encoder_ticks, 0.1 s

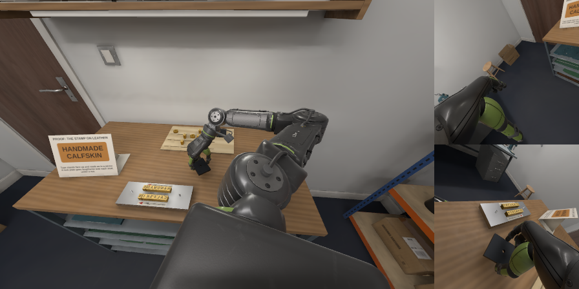R joints 104 118 -113 116 112 -64 -60, 255 -433 68, -2 2 -100, 63 78 0, 37, tips 15 10 125, 15 78 125, 7 45 64, -11 43 56, -22 42 51. L joints 94 84 -47 124 93 -100 39, 348 351 344, 0 0 -100, -100 0 0, 96, tips 15 12 123, 21 -106 124, 4 -106 125, -13 -107 122, -28 -104 102. Torso joints 380. Base. Head -70 42. Camera 48 -79 555, 25 -69 -67, -94 -34 0
3236,3386,762,3367,3324,1325,1371,37,15,10,125,15,78,125,7,45,64,-11,43,56,-22,42,51,3118,3000,1511,3457,3104,906,2494,96,15,12,123,21,-106,124,4,-106,125,-13,-107,122,-28,-104,102,380,0,0,2048,1251,2529

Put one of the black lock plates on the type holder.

3246,3301,731,3384,3359,1294,1286,22,15,19,124,16,70,124,7,45,63,-10,43,56,-22,42,52,3118,3000,1511,3457,3104,907,2494,96,15,12,123,21,-106,124,4,-106,125,-13,-107,122,-28,-104,102,380,0,0,2048,1252,2529
